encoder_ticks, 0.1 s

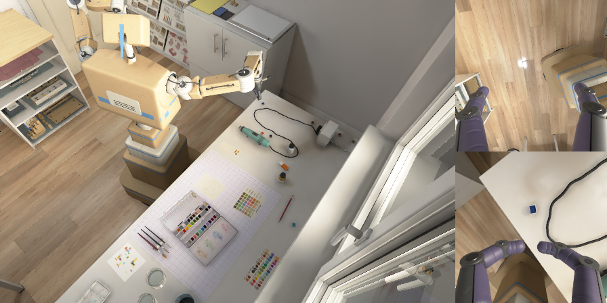R joints 120 67 -122 84 -80 3 -115, 389 -559 85, 9 -10 -99, -77 -64 0, 16, tips 0 -16 130, 0 16 131. L joints 132 40 -112 112 -83 28 -132, 369 291 192, 0 0 -100, -34 -94 0, 126, tips 0 75 146, 0 -74 147. Torso joints 396. Base. Camera -866 -861 1406, 51 20 -84, 39 -92 2
3414,2816,656,3006,1138,2087,742,16,0,-16,130,0,16,131,3548,2503,769,3320,1106,2365,543,126,0,75,146,0,-74,147,396,0,0,2048

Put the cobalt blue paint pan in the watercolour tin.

3405,2814,653,2994,1152,2086,728,16,0,-17,130,0,17,131,3548,2502,769,3319,1107,2365,543,126,0,75,146,0,-74,147,396,0,0,2048
